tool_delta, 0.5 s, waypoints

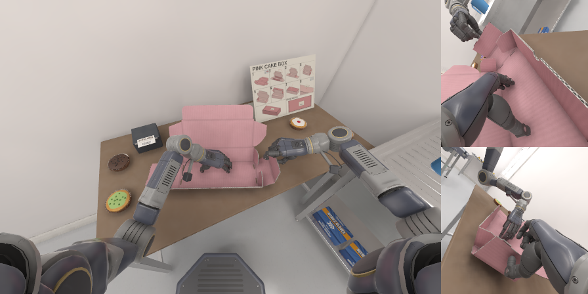R 197 527 368, -50 86 11, -87 -49 -8, 27, tips 16 18 106, 16 76 107, 6 43 75, -10 40 66, -21 39 59. L -22 615 379, 2 98 18, -100 2 -1, 96, tips 16 12 122, 21 -103 125, 4 -107 125, -13 -106 122, -28 -104 103. Base. Head 0 50. Camera 630, 0 77 64, 100 0 0

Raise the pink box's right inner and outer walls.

R496563513500500500501t500500500i500500500m500500500r500500500l499500499 L505501513498501500491t502495501i500512503m500500500r500500500l500499500 B500500500 E501500
